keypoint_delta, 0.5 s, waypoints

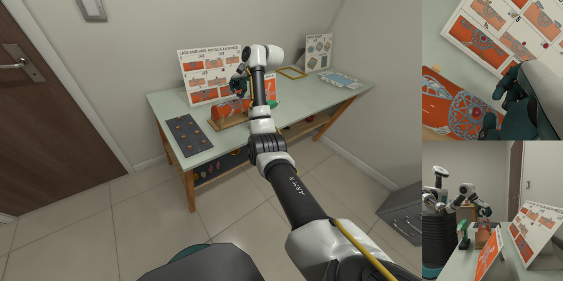R 140 346 618, -1 100 3, -50 -3 86, 9, tips 18 30 107, 18 64 108, 6 43 74, -10 40 66, -21 39 60. Base. Camera 502, 5 74 67, 100 -6 0

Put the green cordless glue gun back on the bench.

R490490508506498480532501497t500499500i500500500m500500499r500500500l500500500 B500500500
